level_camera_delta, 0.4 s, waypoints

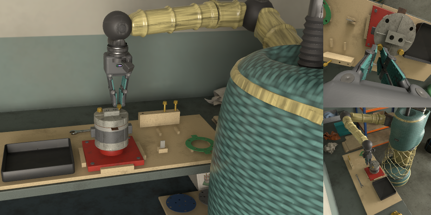R -123 457 1157, 0 100 0, -96 0 -27, 12. Base. Camera 642, 1 38 92, 100 -3 0

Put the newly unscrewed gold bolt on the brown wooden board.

R490498494501438500495 B500500500
